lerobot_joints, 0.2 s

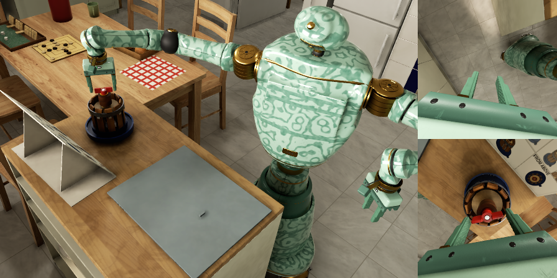R joints 75 93 -55 58 129 -128 -27, 289 -742 211, 0 0 -100, 61 -79 0, 78. L joints 90 70 -80 126 -128 114 -36, 382 300 149, 1 -1 -100, -81 -59 0, 40. Torso joints 348. Base. Camera 1224 116 1033, -69 -29 -66, -42 91 4
{"right_j1.pos": 75.4, "right_j2.pos": 92.7, "right_j3.pos": -54.9, "right_j4.pos": 57.9, "right_j5.pos": 128.8, "right_j6.pos": -128.1, "right_j7.pos": -26.9, "right_grip.pos": 71, "left_j1.pos": 89.7, "left_j2.pos": 69.7, "left_j3.pos": -80.5, "left_j4.pos": 125.9, "left_j5.pos": -127.8, "left_j6.pos": 114.1, "left_j7.pos": -35.8, "left_grip.pos": 36, "t1.pos": 348.4, "forward.pos": 0.0, "left.pos": 0.0, "turn_left.pos": 0.0}

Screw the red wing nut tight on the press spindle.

{"right_j1.pos": 74.7, "right_j2.pos": 93.0, "right_j3.pos": -55.7, "right_j4.pos": 58.2, "right_j5.pos": 128.6, "right_j6.pos": -126.1, "right_j7.pos": -28.0, "right_grip.pos": 71, "left_j1.pos": 89.7, "left_j2.pos": 69.7, "left_j3.pos": -80.5, "left_j4.pos": 125.9, "left_j5.pos": -127.8, "left_j6.pos": 114.1, "left_j7.pos": -35.8, "left_grip.pos": 36, "t1.pos": 348.4, "forward.pos": 0.0, "left.pos": 0.1, "turn_left.pos": 0.0}
